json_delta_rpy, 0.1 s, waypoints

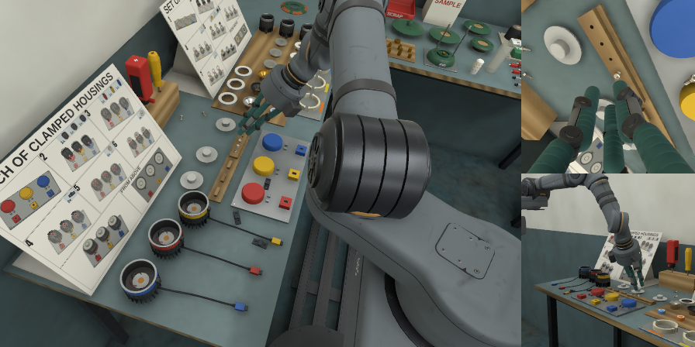R 440 -455 869, 48 13 -86, -84 -22 -50, 19. Base. Camera 272 199 1521, 10 -62 -78, -95 -28 10

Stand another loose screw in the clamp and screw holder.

{"arm": {"position": {"x": 0.0, "y": 0.2, "z": -0.4}}, "base": {"forward": 0.0, "left": -20.7, "turn_left": 0.0}}
